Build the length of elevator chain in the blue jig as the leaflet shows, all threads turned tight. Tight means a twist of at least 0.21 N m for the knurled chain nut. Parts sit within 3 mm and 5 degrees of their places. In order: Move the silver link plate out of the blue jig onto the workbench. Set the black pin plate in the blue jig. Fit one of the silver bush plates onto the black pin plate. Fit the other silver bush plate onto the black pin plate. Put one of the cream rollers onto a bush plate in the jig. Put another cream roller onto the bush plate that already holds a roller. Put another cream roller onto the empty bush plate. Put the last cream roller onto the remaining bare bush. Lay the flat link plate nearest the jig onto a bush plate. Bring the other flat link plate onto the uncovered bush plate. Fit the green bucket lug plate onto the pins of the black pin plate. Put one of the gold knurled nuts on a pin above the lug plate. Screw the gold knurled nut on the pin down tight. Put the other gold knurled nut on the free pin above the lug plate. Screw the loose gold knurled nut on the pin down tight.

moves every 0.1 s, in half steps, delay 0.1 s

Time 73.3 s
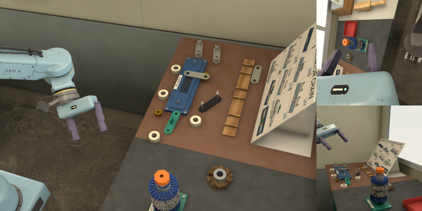C548 R427691395524560424405532495072e352623396

hold
B501500497
B504500488
B507500475
B511500463
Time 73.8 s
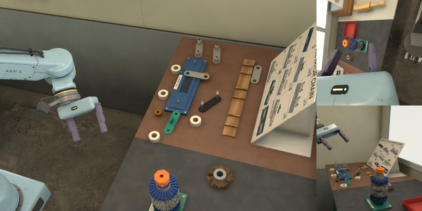C548 R428691393521560423405532499072e353623397

B515501452
B518501444
B520502436
B522504429
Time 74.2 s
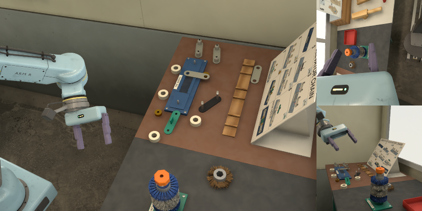C548 R432691385510560421406532512072e357623400

B523505425
B523506425
B523507425
B522508425
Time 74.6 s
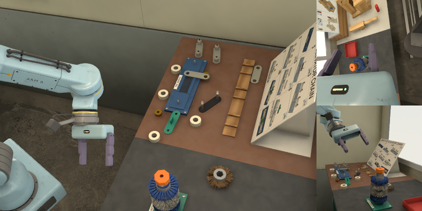C548 R434691373492560420411532533072e364623404

B520510428
B518510435
B515509443
B512508453
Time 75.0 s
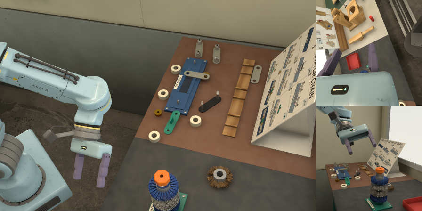C548 R431691362474560424421532552072e371623408

B509506464
B505504475
B501501487
hold
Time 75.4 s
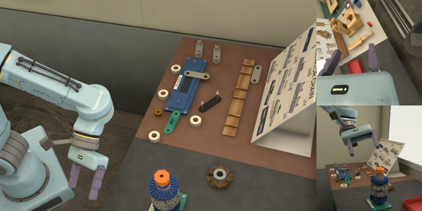C548 R428691358468560426425532558072e373623408

hold
hold
hold
hold
hold
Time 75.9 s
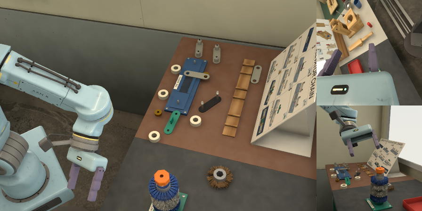C548 R428691358468560426425532558072e372623408

R504502500
R510504499498498498500
R516506498498496498500
R522506498498494498500
R528510497496492496500
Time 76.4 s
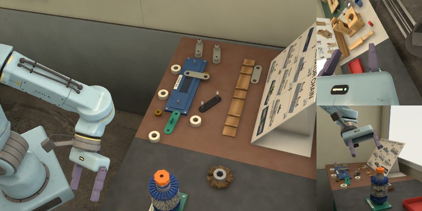C548 R430692357470560426425533557072e374623408

R536512498494490495500
R542514499494490495500
R548518501497488494500e533508508
R554520504495486493500
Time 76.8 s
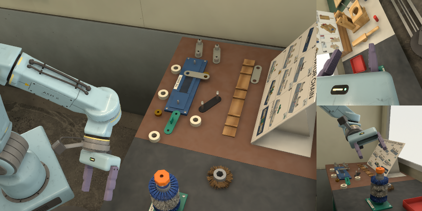C548 R438694357477558422422537551072e379624407

R560522507495484491500
R566526507495482491500e541512511
R569528514495480489500e544514517
R576530520493478489500e548516521
